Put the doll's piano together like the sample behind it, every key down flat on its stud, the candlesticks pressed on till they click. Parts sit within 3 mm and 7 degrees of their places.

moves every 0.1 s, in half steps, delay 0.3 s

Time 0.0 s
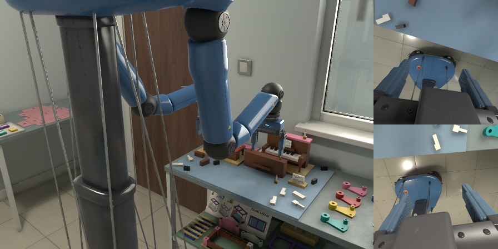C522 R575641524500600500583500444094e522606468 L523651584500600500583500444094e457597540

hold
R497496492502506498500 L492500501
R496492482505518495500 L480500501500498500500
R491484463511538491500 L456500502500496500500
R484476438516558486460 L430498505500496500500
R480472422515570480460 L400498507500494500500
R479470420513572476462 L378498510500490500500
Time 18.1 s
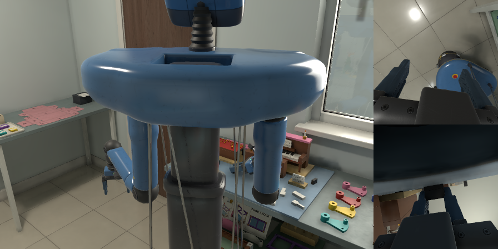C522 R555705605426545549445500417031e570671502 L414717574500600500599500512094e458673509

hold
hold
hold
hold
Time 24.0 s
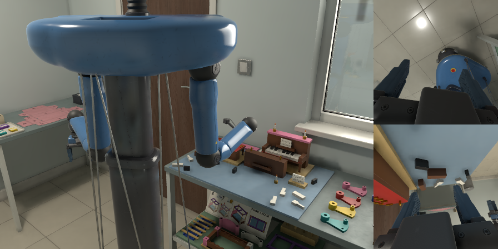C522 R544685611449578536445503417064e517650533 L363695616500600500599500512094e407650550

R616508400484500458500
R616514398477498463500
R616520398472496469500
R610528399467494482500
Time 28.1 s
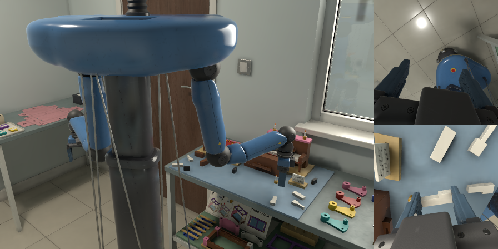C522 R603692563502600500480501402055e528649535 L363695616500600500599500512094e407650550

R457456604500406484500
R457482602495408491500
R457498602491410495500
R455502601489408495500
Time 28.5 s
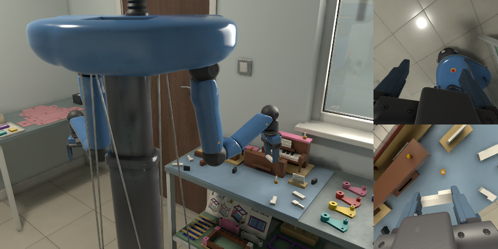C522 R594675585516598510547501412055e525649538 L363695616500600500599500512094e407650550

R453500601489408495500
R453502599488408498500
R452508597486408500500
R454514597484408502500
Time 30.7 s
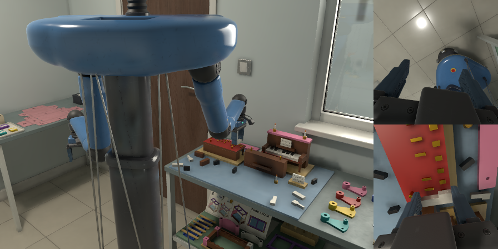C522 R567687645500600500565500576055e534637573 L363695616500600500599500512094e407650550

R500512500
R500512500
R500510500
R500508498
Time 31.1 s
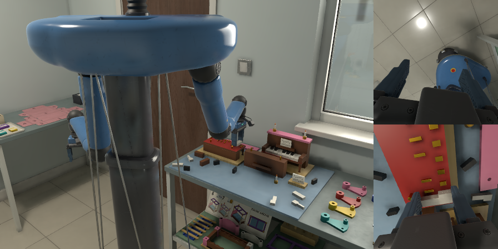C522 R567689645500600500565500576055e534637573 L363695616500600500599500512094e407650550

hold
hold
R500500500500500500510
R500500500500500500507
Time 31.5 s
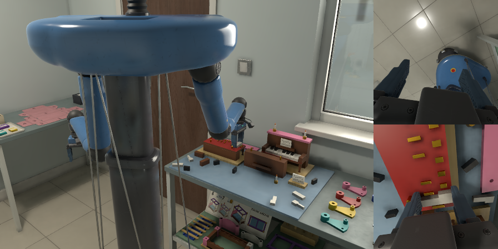C522 R567691645500600500565500576055e534637573 L363695616500600500599500512094e407650550

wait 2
R500498500
R502482498
R503464494500504500500
R509448477502512500500
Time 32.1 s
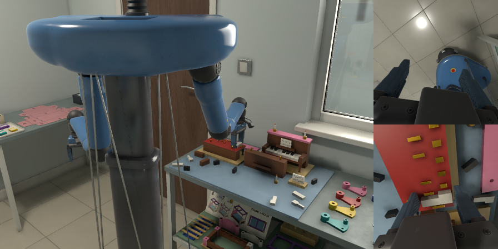C522 R567691645500600500565500576062e534637573 L363695616500600500599500512094e407650550

R517444457504520499500
R529462432506532497500
R540484408509542495500
R550498389511552494500
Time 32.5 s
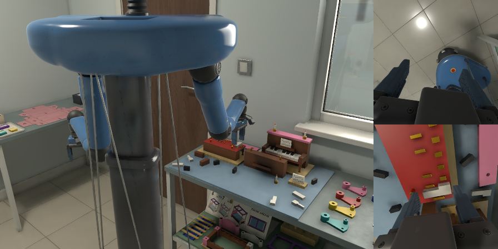C522 R569682642500600501569499572062e534639569 L363695616500600500599500512094e407650550

R554500376512558496500
R555500370510562497500
R555502368508562497500
R557502367504562497500
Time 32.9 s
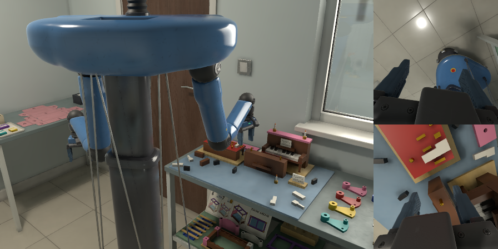C522 R578679620505600508589492544062e530646551 L363695616500600500599500512094e407650550

R557500367504562497500
R557500367504562499500
R557502367502562500500
R557502365500562500500
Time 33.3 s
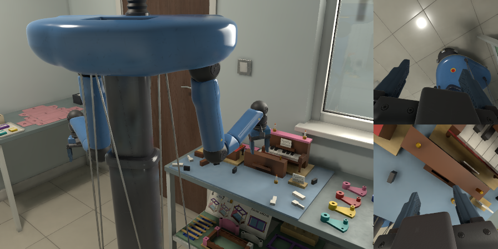C522 R590679591511599510599489498062e524649537 L363695616500600500599500512094e407650550

R557500365500562500500
R555504368500560502500
R552512372499558506500
R542536388498550516500
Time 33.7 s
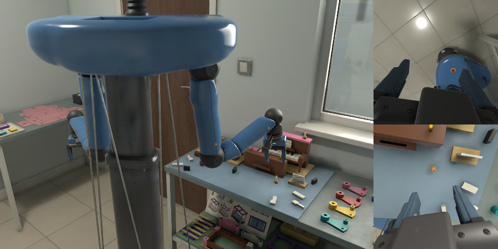C522 R601679562515599506588490453062e523650532 L363695616500600500599500512094e407650550

R532562409497540523500
R524582436496528519500
R515588462498518512500
R506572483
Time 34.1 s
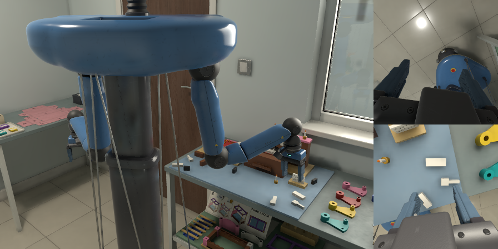C522 R611684536508600502563496423062e531649530 L363695616500600500599500512094e407650550

R501548496
R500524498
hold
hold
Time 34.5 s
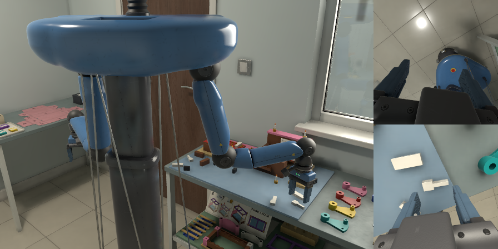C522 R613702529500600500554500416062e534648529 L363695616500600500599500512094e407650550

hold
R500504502
R500510502
R500518502
R500522502
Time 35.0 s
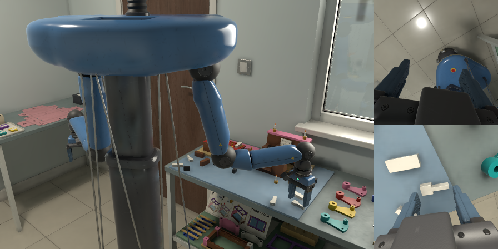C522 R613703529500600500554500416062e533648529 L363695616500600500599500512094e407650550

R500520500
R500514500
hold
hold
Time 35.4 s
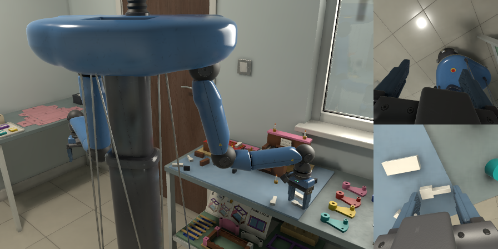C522 R613707529500600500554500416062e533648529 L363695616500600500599500512094e407650550

R500500500500500500486
hold
hold
hold
hold
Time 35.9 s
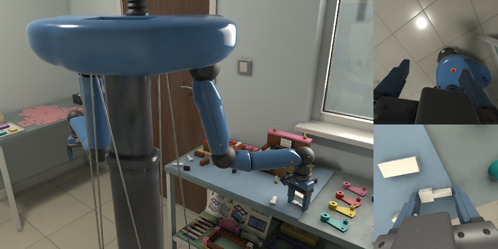C522 R613708529500600500554500416062e533648529 L363695616500600500599500512094e407650550

hold
R500500500500500500492
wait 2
R497490508500502500500
R492476519500506500500
R484462534500512500500
R477450552500516500500
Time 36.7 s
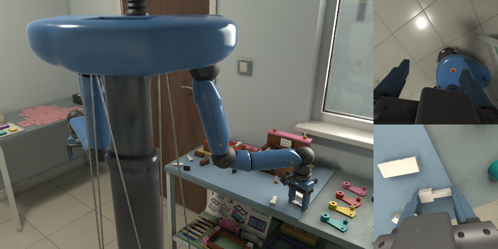C522 R613708530500600500554500416055e533648530 L363695616500600500599500512094e407650550

R467446573500522500500
R459448590500528500500
R455452605502532500500
R451458615506534497500
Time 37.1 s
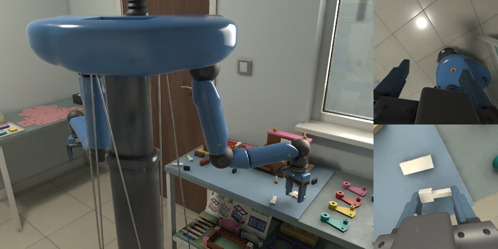C522 R609699539501600500545499411055e529649531 L363695616500600500599500512094e407650550

R450462624507536493500
R450462626509538491500
R448464626513538492500
R448464626516538496500
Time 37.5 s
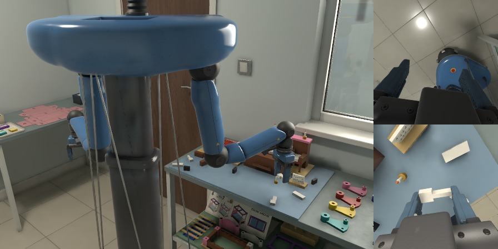C522 R600689563503600501522500402055e525649534 L363695616500600500599500512094e407650550

R450464626516536498500
R450466626514536500500
R448472626513538504500
R446480626509538509500
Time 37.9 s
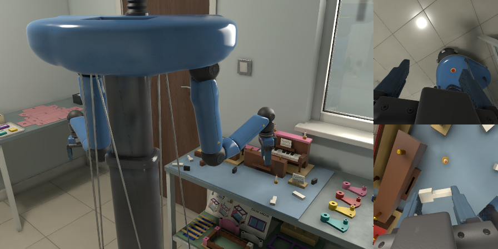C522 R589681590510599507494508401055e525649539 L363695616500600500599500512094e407650550

R446496624502538514500
R445512620494538515500
R450520609488534514500
R456522597485530512500
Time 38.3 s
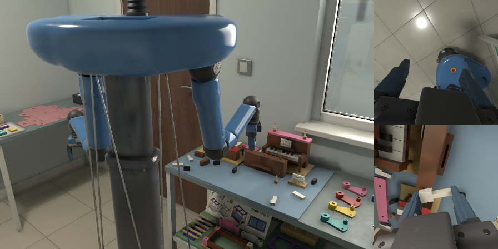C522 R577676617509599511466514407055e529646553 L363695616500600500599500512094e407650550

R464522579491526509500
R472522562497520504500
R481522543500512500500
R489520526502508500500
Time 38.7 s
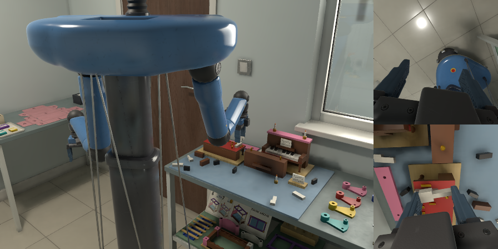C522 R566681642500600500441500419055e533638571 L363695616500600500599500512094e407650550

R495518511
R501514504
R500508500
R500504500
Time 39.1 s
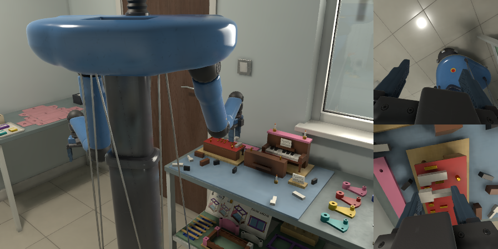C522 R563685648500600500436500424055e533636575 L363695616500600500599500512094e407650550

hold
hold
hold
hold
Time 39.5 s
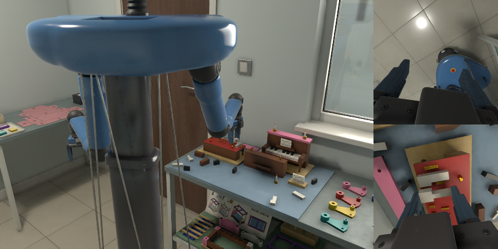C522 R563687649500600500436500424055e533636575 L363695616500600500599500512094e407650550

hold
R500502500
R500504500
R500508500
R500512498
R500514498
R502512500
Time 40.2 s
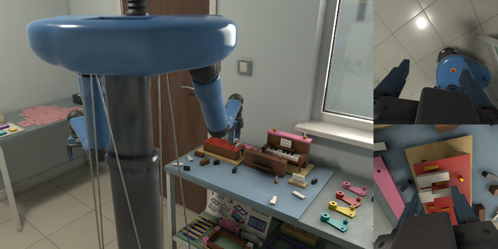C522 R563687649500600500436500424055e533636575 L363695616500600500599500512094e407650550

R502510500
R500508500
hold
hold
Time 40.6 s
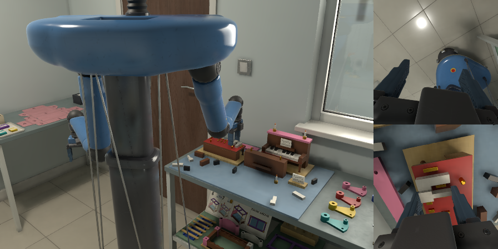C522 R563690649500600500436500423055e533636575 L363695616500600500599500512094e407650550

R500502500500500500510
R500502500500500500507
hold
R500500500
R500496500
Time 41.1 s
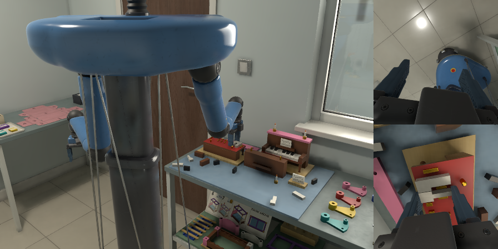C522 R563691649500600500436500423060e533636575 L363695616500600500599500512094e407650550

R500482498
R499466494
R497460480
R497462462500498500500
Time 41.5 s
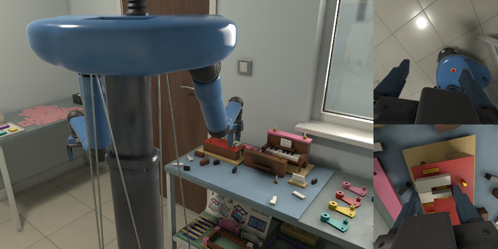C522 R563691649500600500436500423062e532636575 L363695616500600500599500512094e407650550

R496476440502496500500
R494492420504494497478
R491502402507492495500
R489506388509490495500
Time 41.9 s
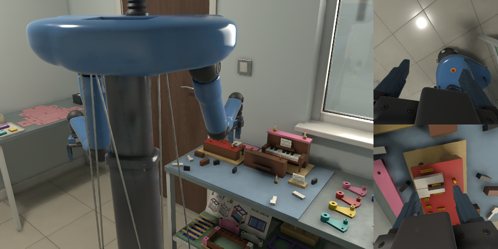C522 R563682643500600501436501423062e531640568 L363695616500600500599500512094e407650550

R490516390506492497500
R491530398498494500500
R492542420490494503500
R492550441487496506500
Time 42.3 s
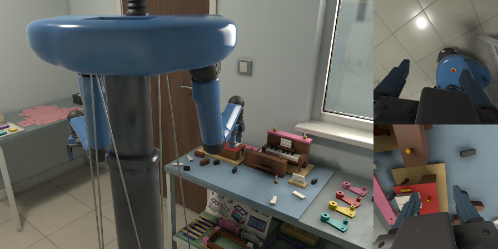C522 R560683621503600507441508419059e522648546 L363695616500600500599500512094e407650550

R497554464490498503500
R498552484
R499538494498500500500
R500524498
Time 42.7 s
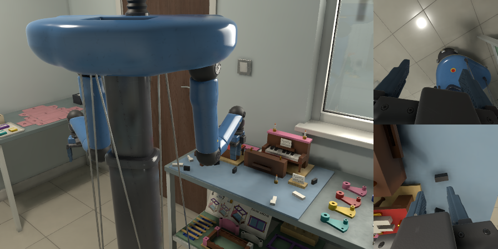C522 R558692605500600501444501417040e518650536 L363695616500600500599500512094e407650550

hold
R500502500
R500500500
hold
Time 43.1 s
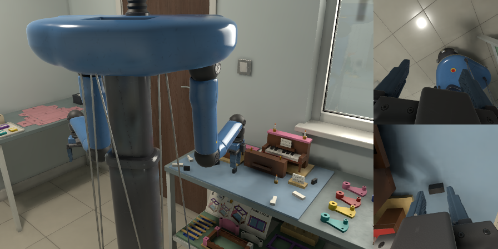C522 R558700603500600500444500417040e517650535 L363695616500600500599500512094e407650550

R500500500
R500504500
R498510500
R498516500
R498520500500502500500
R498518500
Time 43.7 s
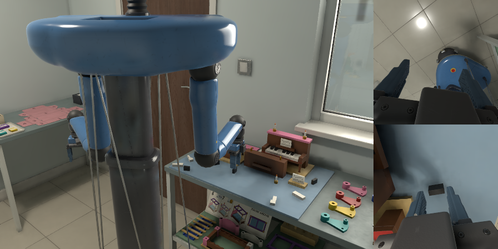C522 R558701603500600500444500417040e517650535 L363695616500600500599500512094e407650550

R500512498
hold
R500500500
R500500500500500500484
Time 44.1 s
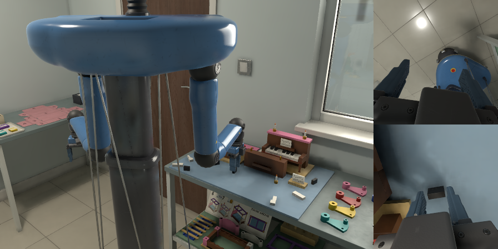C522 R558705603500600500444500417040e517650535 L363695616500600500599500512094e407650550

hold
hold
hold
R500500500
hold
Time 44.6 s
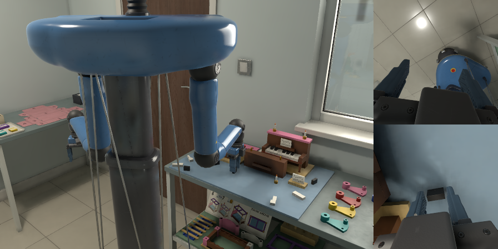C522 R558705603500600500444500417031e517650535 L363695616500600500599500512094e407650550

R500500500500500500493
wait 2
R500484502
R501462506
R501438520
R501420538502502500500
R502412562512504496500
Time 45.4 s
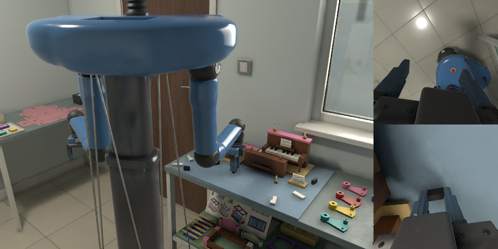C522 R558703604500600500444500417031e517650535 L363695616500600500599500512094e407650550

R505418584517506492500
R506438604511508494500
R505464614502508502500
R502488607493508505500
